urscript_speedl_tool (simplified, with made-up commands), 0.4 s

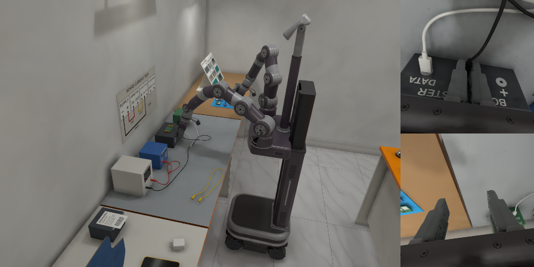R 277 909 2044, -42 90 10, -25 0 -97, 60. L -113 1020 1727, -24 97 6, -25 0 -97, 9. Base. Camera 1869, 1 50 87, 100 -2 0

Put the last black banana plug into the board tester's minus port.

right: speedl(in_tool([-0.005, 0.001, 0.004, 0.00, 0.01, 0.00]), a=5)
right: rq_move(93)
left: speedl(in_tool([0.026, 0.000, -0.005, 0.00, 0.00, 0.00]), a=5)
left: rq_move(255)
set_base([0.001, 0.000, 0.000])
